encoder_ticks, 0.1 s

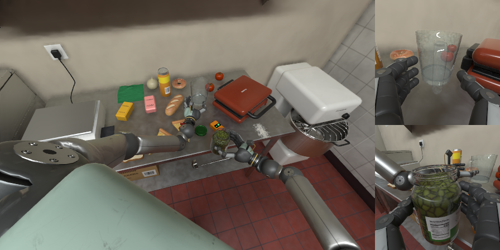R joints 33 17 -52 61 -39 35 106, 562 105 887, 15 99 -3, 99 -15 0, 76, tips 0 -48 145, 23 45 147, 0 46 146, -23 46 146. L joints 34 28 -74 54 52 -22 151, 757 344 866, 96 28 -6, 28 -96 -1, 71, tips 0 46 145, 23 -43 147, 0 -43 147, -23 -43 147. Torso joints 803. Camera 123 39 1523, 54 31 -78, 50 -87 0
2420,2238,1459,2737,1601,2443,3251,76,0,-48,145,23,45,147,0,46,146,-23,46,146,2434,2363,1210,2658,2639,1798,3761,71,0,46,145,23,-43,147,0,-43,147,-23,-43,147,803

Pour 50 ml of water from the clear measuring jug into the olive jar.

2418,2240,1461,2743,1601,2441,3253,62,0,-12,137,23,25,145,0,26,144,-23,26,144,2433,2363,1210,2660,2641,1798,3761,85,0,53,145,23,-50,146,0,-50,147,-23,-50,147,803
